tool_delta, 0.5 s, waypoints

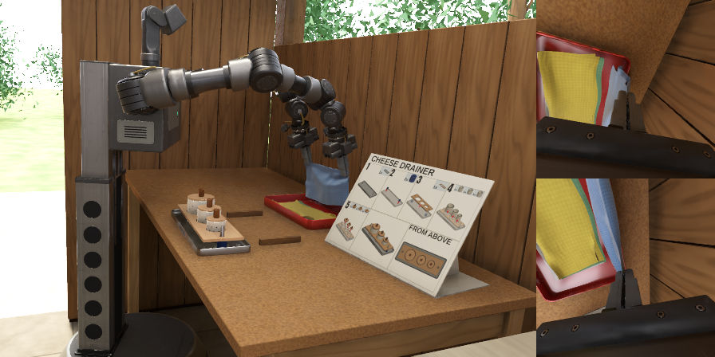R 280 287 1643, 29 94 17, 81 -34 48, 2. L 169 286 1829, 29 94 17, 81 -34 48, 2. Base. Camera 458, 1 19 98, 100 -6 0

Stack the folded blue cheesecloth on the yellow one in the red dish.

R501379556522500501502 L501379556522500500498 B500500500
